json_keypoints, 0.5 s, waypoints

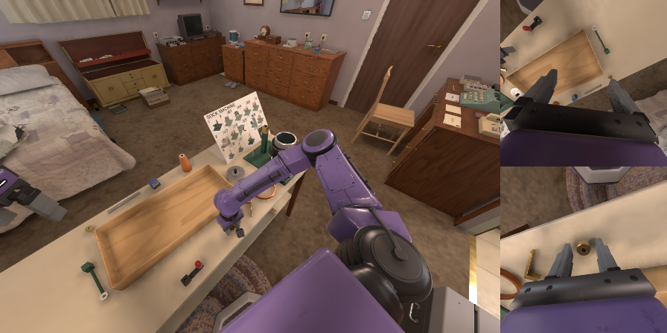R 410 -135 785, 0 0 -100, -14 99 0, 44. L 509 268 1150, 0 0 -100, 45 89 0, 94. Base. Head -32 47. Camera 118 -42 1484, 58 -36 -73, -53 -85 0
{"right": {"points": [410.0, -134.3, 905.3, 414.4, -166.1, 785.4, 405.2, -102.9, 785.3]}, "left": {"points": [509.0, 268.2, 1269.8, 534.9, 319.2, 1149.9, 483.3, 217.5, 1149.7]}, "base": [0.0, 0.0, 0.000], "head": [-0.558, 0.818]}

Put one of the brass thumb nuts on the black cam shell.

{"right": {"points": [410.0, -134.5, 902.4, 411.9, -146.4, 782.4, 408.2, -122.8, 782.4]}, "left": {"points": [508.7, 267.7, 1269.9, 534.6, 318.8, 1150.1, 483.1, 217.1, 1149.8]}, "base": [0.0, 0.0, -0.001]}
